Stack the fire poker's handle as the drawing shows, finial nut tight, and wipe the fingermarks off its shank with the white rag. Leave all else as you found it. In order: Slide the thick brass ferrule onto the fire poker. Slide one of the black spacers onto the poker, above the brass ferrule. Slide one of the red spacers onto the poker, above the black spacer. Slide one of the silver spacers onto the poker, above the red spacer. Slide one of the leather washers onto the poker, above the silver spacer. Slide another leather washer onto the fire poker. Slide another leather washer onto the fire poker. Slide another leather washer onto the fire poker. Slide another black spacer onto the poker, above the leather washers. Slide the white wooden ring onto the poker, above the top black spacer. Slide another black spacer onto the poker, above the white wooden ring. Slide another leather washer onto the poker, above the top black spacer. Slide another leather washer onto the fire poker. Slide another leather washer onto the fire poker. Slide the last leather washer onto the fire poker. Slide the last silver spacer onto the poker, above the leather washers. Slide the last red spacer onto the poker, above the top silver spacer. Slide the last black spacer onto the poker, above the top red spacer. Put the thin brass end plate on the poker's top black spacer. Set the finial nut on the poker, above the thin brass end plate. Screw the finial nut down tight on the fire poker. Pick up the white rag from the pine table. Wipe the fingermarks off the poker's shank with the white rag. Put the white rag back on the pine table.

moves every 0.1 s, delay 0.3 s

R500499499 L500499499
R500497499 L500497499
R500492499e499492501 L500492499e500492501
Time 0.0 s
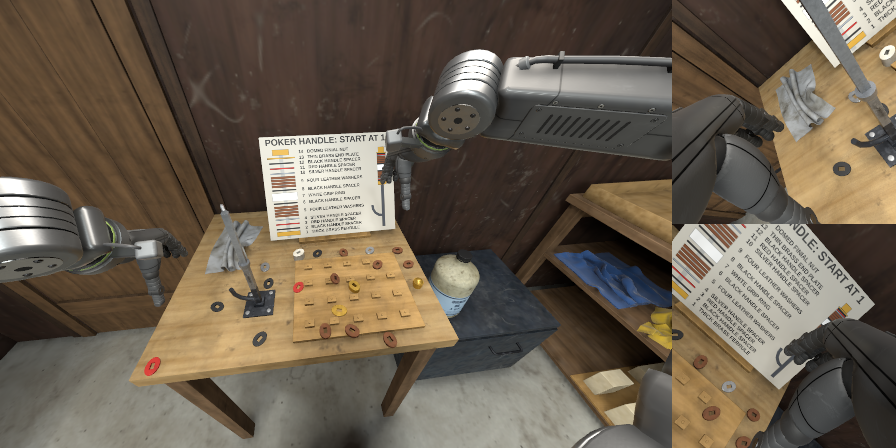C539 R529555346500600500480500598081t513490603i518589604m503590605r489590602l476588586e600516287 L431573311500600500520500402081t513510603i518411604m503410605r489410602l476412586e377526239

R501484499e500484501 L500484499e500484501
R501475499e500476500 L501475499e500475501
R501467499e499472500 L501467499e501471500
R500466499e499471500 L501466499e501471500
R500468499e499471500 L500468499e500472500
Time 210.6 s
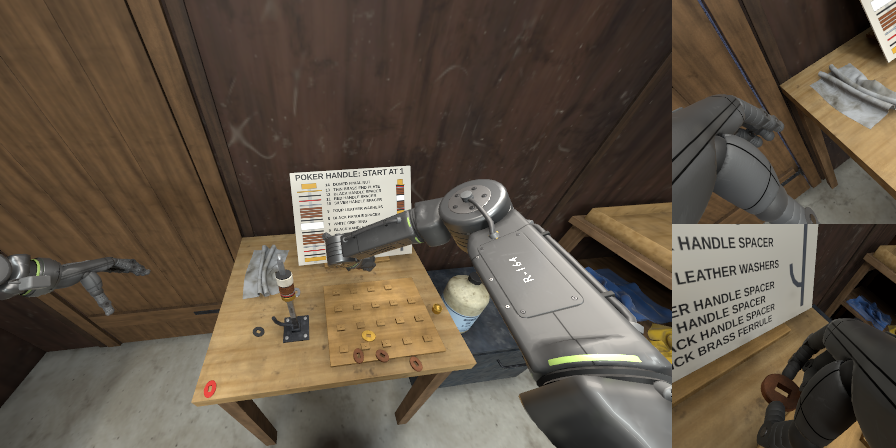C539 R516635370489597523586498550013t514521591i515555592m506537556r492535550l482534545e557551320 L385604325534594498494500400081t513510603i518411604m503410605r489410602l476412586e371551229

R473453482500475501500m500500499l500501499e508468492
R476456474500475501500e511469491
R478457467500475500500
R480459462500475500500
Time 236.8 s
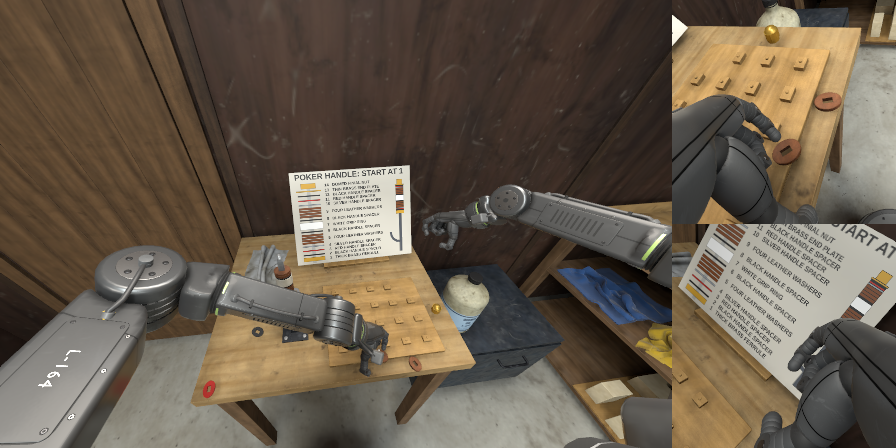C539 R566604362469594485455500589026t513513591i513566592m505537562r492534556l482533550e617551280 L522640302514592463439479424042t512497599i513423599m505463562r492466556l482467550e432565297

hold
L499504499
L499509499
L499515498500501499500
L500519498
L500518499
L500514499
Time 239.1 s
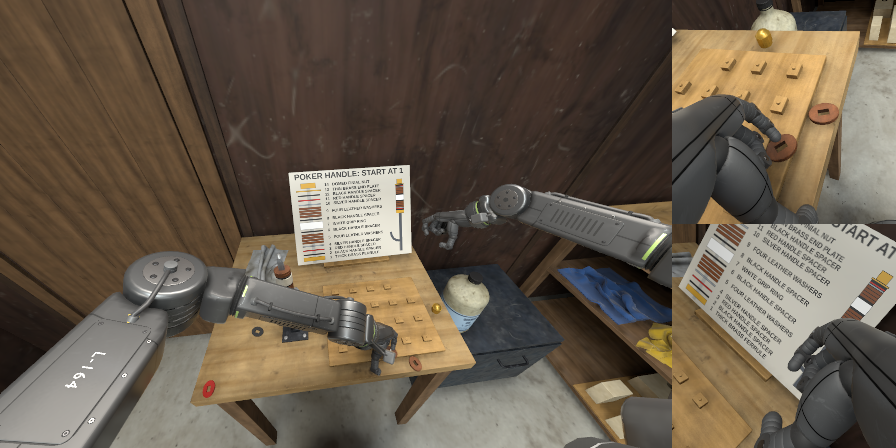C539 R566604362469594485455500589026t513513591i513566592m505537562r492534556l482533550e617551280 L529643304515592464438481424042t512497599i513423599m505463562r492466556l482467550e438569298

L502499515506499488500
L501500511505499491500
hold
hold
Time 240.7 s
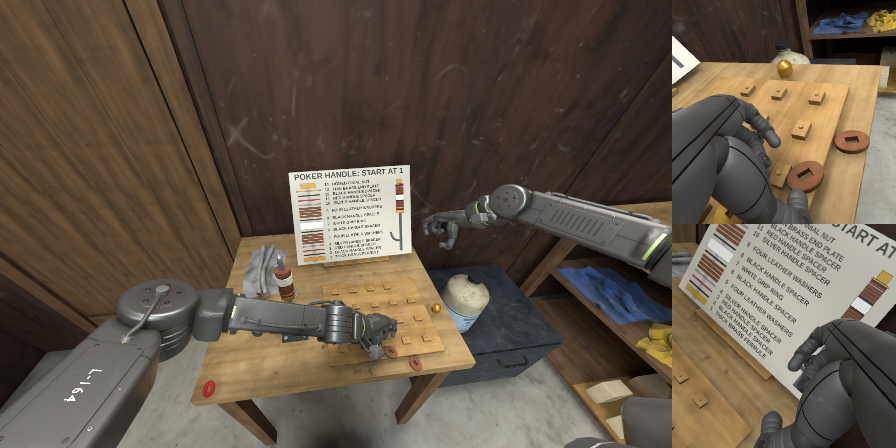C539 R566604362469594485455500589026t513513591i513566592m505537562r492534556l482533550e617551280 L532646312535590474437502423026t513487592i513433592m505464562r492466555l482467550e432580294

L502506497t500499500i500502500m500499500r500499500l501500500
L503508496t501497500i501504500m500499500r500500499
L503510496t500504501i499496502m500500501r500500501l500500501
L504510495e507506498
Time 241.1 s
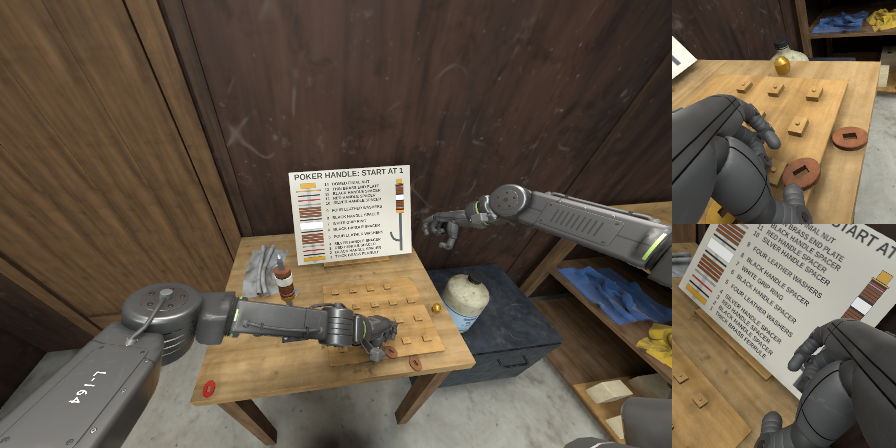C539 R566604362469594485455500589026t513513591i513566592m505537562r492534556l482533550e617551280 L533648312535590474437502423018t513482590i514439590m505464561r492466555l482467549e433581294

L504509495
L503506497t500501500i500499500
L501504498
hold
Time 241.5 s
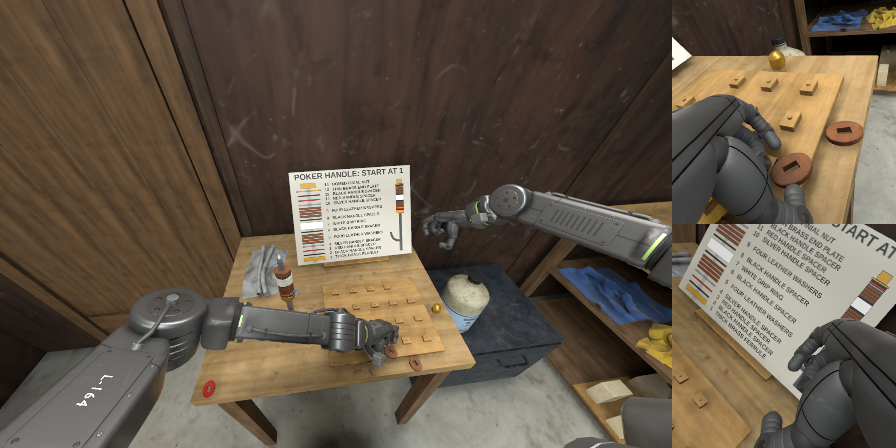C539 R566604362469594485455500589026t513513591i513566592m505537562r492534556l482533550e617551280 L534651311535590473437502423023t513485591i513436592m505464562r492466555l482467550e434584293

hold
Lt500498500i500503500
Lt501495500i501505500
Li501505500
Lt500501500i501505500
Li500505500
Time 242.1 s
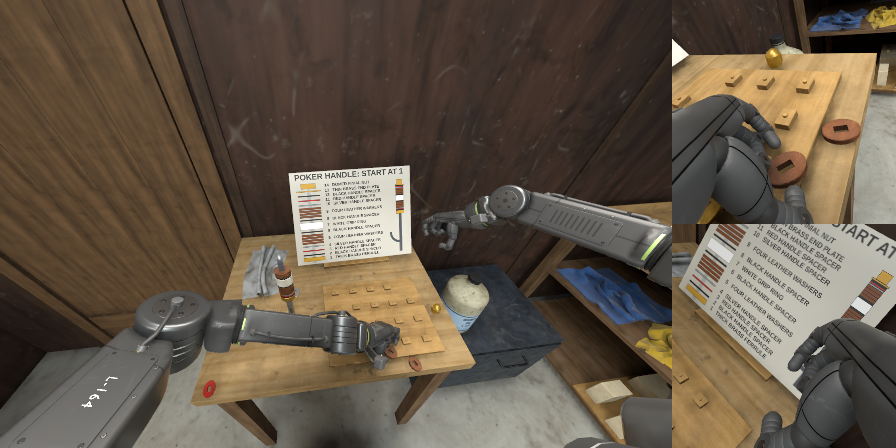C539 R566604362469594485455500589026t513513591i513566592m505537562r492534556l482533550e617551280 L535652311535590474437503423023t513485591i513436592m505464561r492466555l482467550e435585293

Li500505500
Li500505500
Li501505500
Li501505500
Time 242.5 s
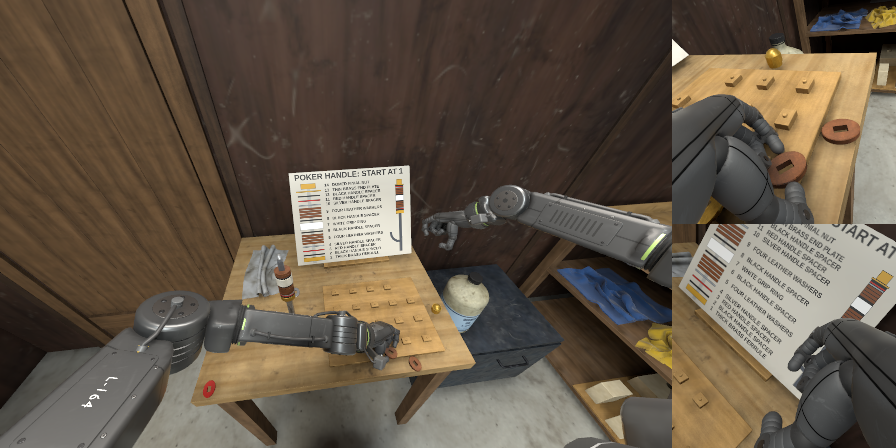C539 R566604362469594485455500589026t513513591i513566592m505537562r492534556l482533550e617551280 L535652311535590474437503423018t514484591i514443592m505464561r492466555l482467550e435585293

Li501505500
Lt500498499i500501499
Lt500494499i500503498m500500499r500500499l501500499
Lt501492499i501504497m500500497r500500497l501500498
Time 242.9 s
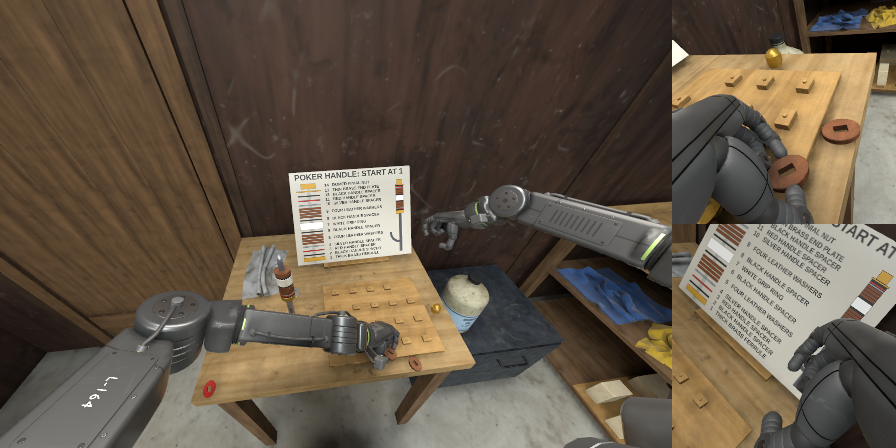C539 R566604362469594485455500589026t513513591i513566592m505537562r492534556l482533550e617551280 L535652311535590474437503423017t513485591i515449592m505464561r492466555l482467550e435585293

L499499498t500494499i501505497
L499495499i501506497m500500497l501500498
L499486499500499500500t499497498m500500497r500500498l500500498
L499475499500498500500t499500498i501505498r500500498l500500498
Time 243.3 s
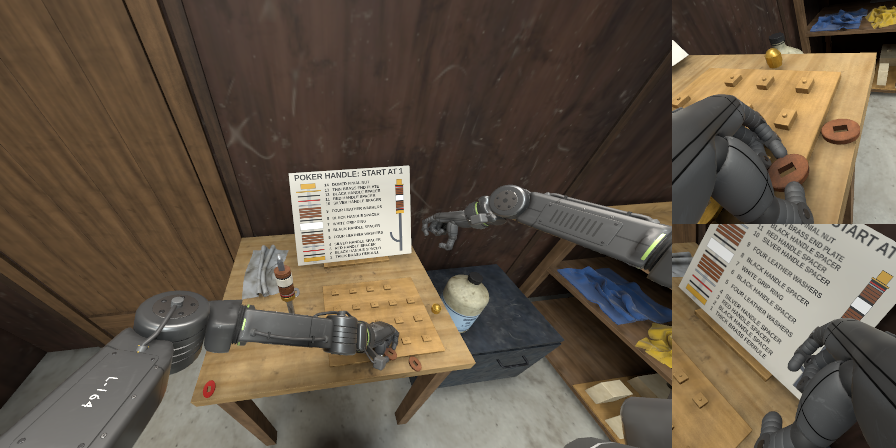C539 R566604362469594485455500589026t513513591i513566592m505537562r492534556l482533550e617551280 L535653311535590474437502423014t514482591i515448592m505463560r492466554l482467549e435585293

L499462498500497500500t499501498i501504498m500500498r500500498l500500498
L499450498500495500500t499501499m500499499r500499498e492475508
L500439498500494500500t499499499i500505498l500499499e492469509
L500433499500492500500e493465509
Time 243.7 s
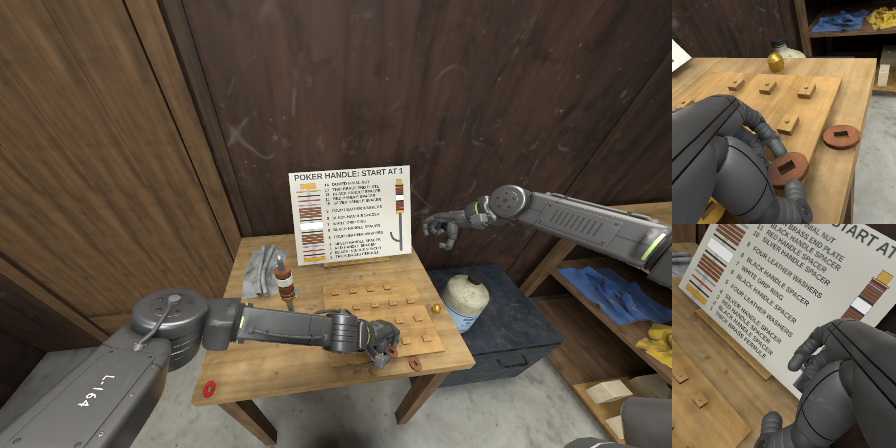C539 R566604362469594485455500589026t513513591i513566592m505537562r492534556l482533550e617551280 L535649310536590474437502422013t514481591i515447592m505464557r492466552l482467547e434584293

L499430498500491500500t500497499i501505498m500500499r500499499l500499499e493463508
L499428498500491500500t500496499r500499498l500499499e495461507
L499428497500491500500i501506497m500500498l500499498e497460506
L499428498500491500500i501507497e499458505
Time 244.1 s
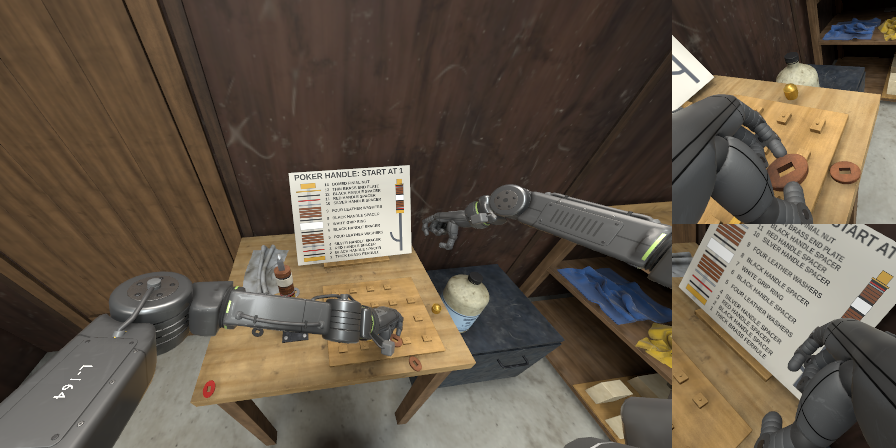C539 R566604362469594485455500589026t513513591i513566592m505537562r492534556l482533550e617551280 L535632310537590477443502418015t513483590i515448592m505463555r492465550l482466545e431575295

Re499499501 L500428498500491500500i501507497r499500499e502456504
L499428498500491500500e502454502
L498429497500491500500
L495432498500491500500
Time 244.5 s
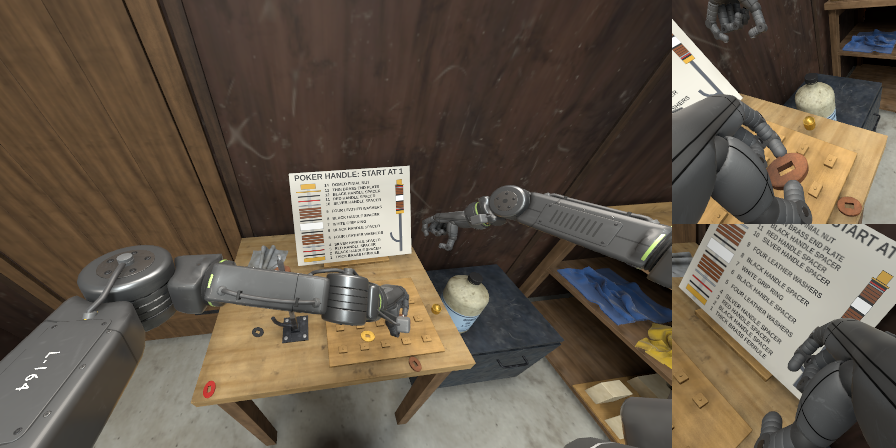C539 R566605362469594485455500589026t513513591i513566592m505537562r492534556l482533550e617551280 L535609310539590481452502412014t514482591i515448592m505463554r492464548l482465543e430563297

L486442500500491500500
L475454503500491500500
L459471507500491500500e467483488
L446485511499491500500e455493484
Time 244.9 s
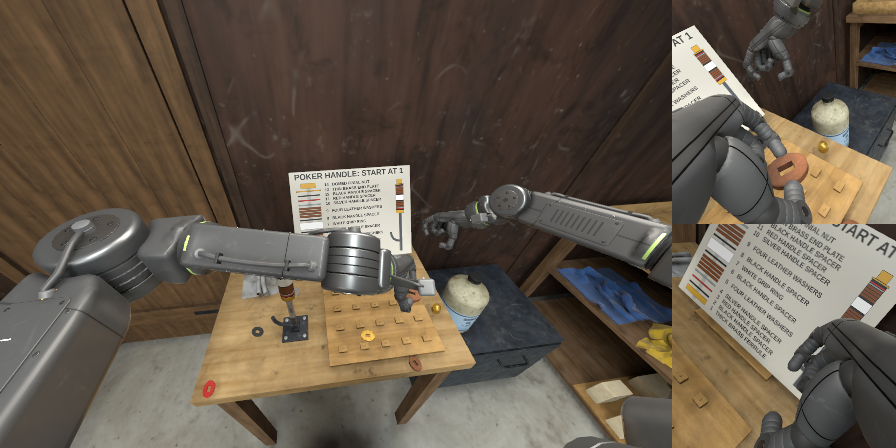C539 R566604362469594485455500589026t513513591i513566592m505537562r492534556l482533550e617551280 L534586310541590485461502408014t514482591i515448592m505463553r491464547l482465543e431548298

L437496513500490500500e446499479
L432501514500490500500
L430504514500491500500
L429505515499491501500
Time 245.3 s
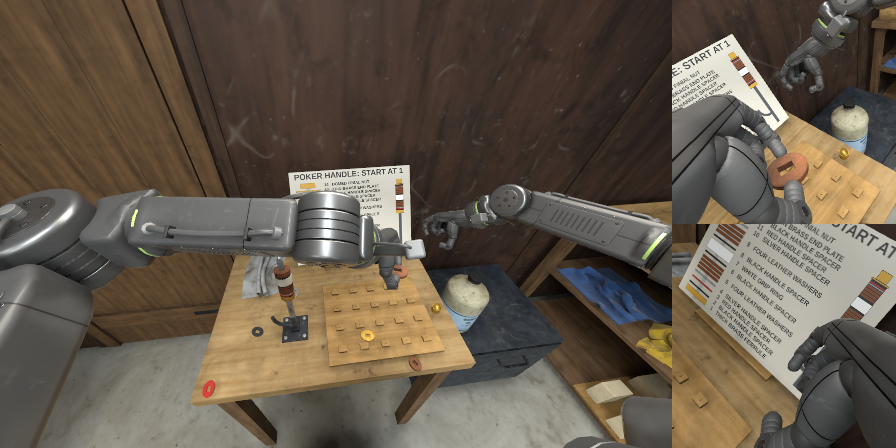C539 R565604362469594485455500589026t513513591i513566592m505537562r492534556l482533550e617551280 L524574313543590489471502404014t514482591i515448592m505463553r491464547l482465543e422542294

L429505515499491501500
L429505515500490501500
L428506515500490500500e454510457
L429506514500491500500e459509456
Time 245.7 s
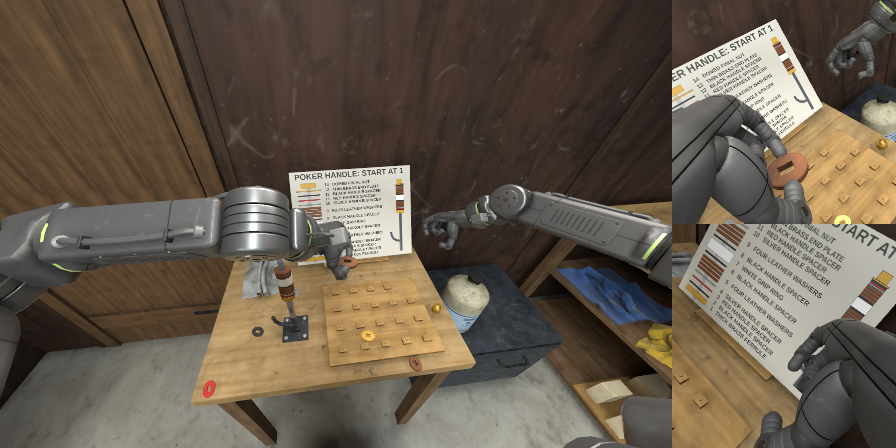C539 R566604362469594485455500589026t513513591i513566592m505537562r492534556l482533550e617551280 L503575318544590494481502402014t514482591i515448592m505463553r491464547l482465543e404544286

L434505513500491501500e466505459
L442505512500492501500
L458504510500493501500
L474504508500495500500
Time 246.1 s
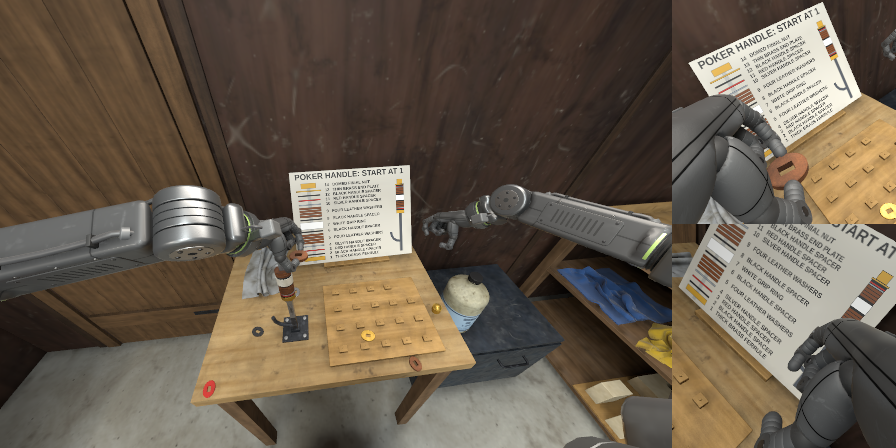C539 R566604362469594485455500589026t513513591i513566592m505537562r492534556l482533550e617551280 L480577324544590498491502400014t514482591i515448592m505463553r491464547l482465543e388547273

L490503504
L500503502500498500500t499499499i501505498
Lt499501499i501504498m500500501r500500501l500501501
L503500499m500500502
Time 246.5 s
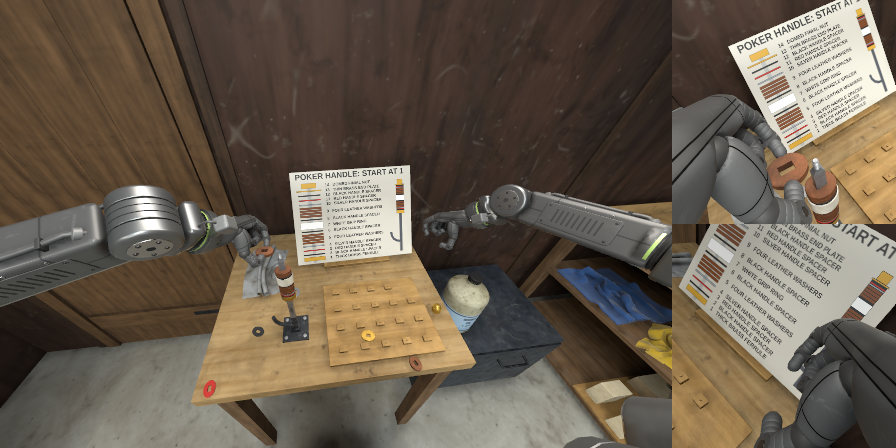C539 R566604363469594485455500589026t513513591i513566592m505537562r492534556l482533550e617551280 L465578328544590501499502400014t514482591i515448592m505463553r491464547l482465543e382549263

Lr500501502l501501502
Lt500499499i500503499m500500502
hold
hold
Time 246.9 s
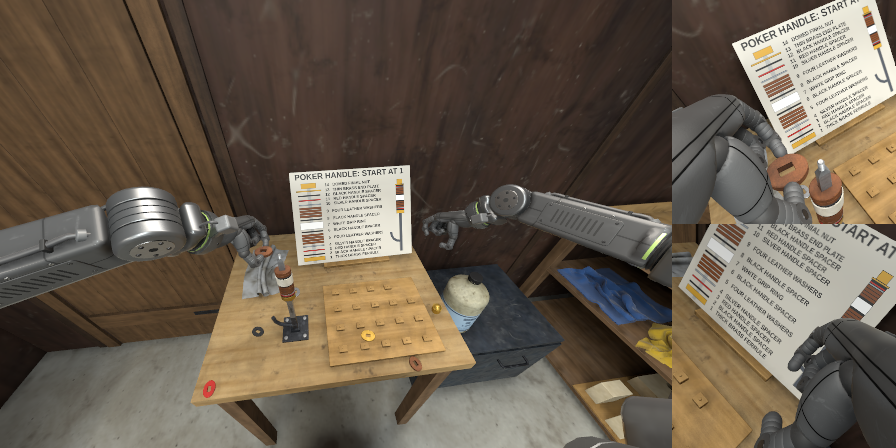C539 R566604362469594485455500589026t513513591i513566592m505537562r492534556l482533550e617551280 L465579328544590502501502400015t513483591i515448592m505463554r491465548l481466544e382549264

L501500499
L503500499500499501500
L507500500499498501500
L511500500499497501500
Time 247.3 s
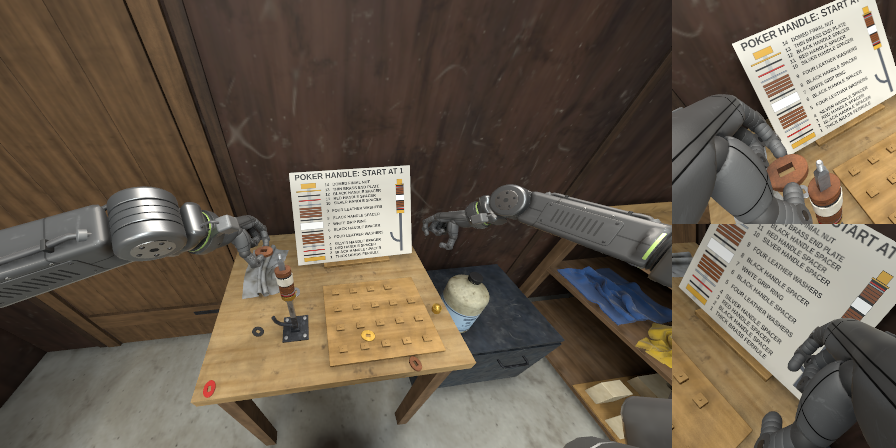C539 R566604362469594485455500589026t513513591i513566592m505537562r492534556l482533550e617551280 L465579328544590502501502400015t513483590i515448592m505463556r491465550l482466545e382549264

L514500500499496501500
L514500500499496501500
L512501500499497501500
L508503500
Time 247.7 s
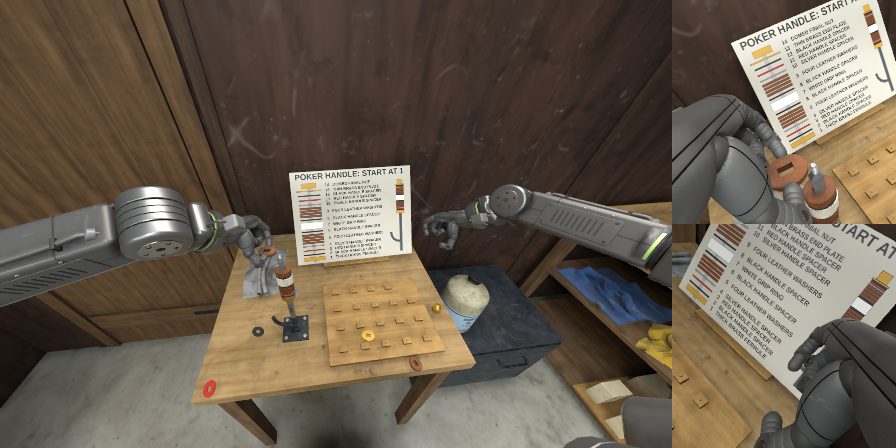C539 R566604362469594485455500589026t513513591i513566592m505537562r492534556l482533550e617551280 L467579329543590502503501400015t513483590i515448592m505463556r491465550l482466545e383549266

L504505499
L502508498500499500500
L500510498
L500511499
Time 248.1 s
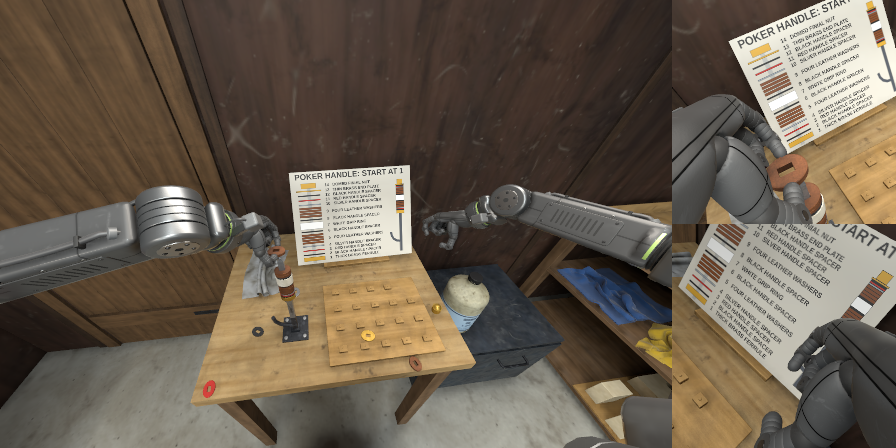C539 R566604362469594485455500589026t513513591i513566592m505537562r492534556l482533550e617551280 L471579329542591503506500400015t513483590i515448592m505463556r491465550l482466545e386548270

L499512499
L499513499
L499515498
L499517498
